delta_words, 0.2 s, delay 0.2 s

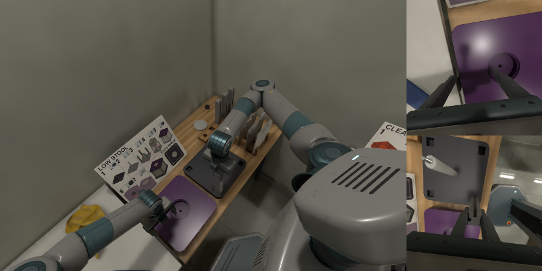R 30 817 404, 0 100 0, 77 0 -64, 30. L -221 923 232, 0 100 0, 64 0 77, 109. Base. Camera 1018, -4 79 62, 100 5 0

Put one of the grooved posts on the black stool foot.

R down 4 open 18 L right 0 B500500500
